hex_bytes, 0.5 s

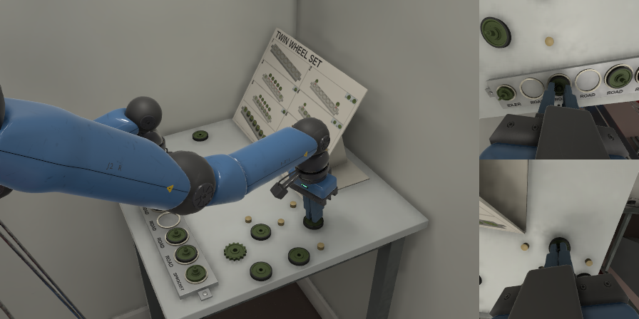R 137 765 835, 10 99 9, 70 0 -71, 6. L -219 754 900, 1 100 0, 8 0 -100, 20. Base. Camera 1596, -2 59 81, 100 4 0

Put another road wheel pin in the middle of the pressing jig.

6A062A576800800800FEC8A86E76D47EA7EE800BFA800800800
